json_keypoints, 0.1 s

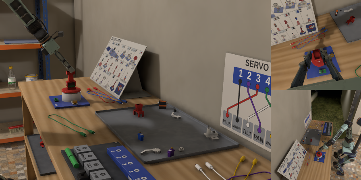R 504 271 187, 61 -2 -79, -4 -100 0, 36. Base. Camera 91 -1502 540, 39 88 -25, 91 -40 1
{"arm": {"points": [430.9, 273.6, 281.7, 505.4, 299.0, 186.9, 503.4, 243.1, 186.9]}, "base": [0.0, 0.0, 0.000]}

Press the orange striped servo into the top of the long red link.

{"arm": {"points": [453.3, 259.1, 297.9, 528.6, 283.1, 203.3, 525.9, 226.6, 203.7]}, "base": [0.0, -0.1, 0.000]}
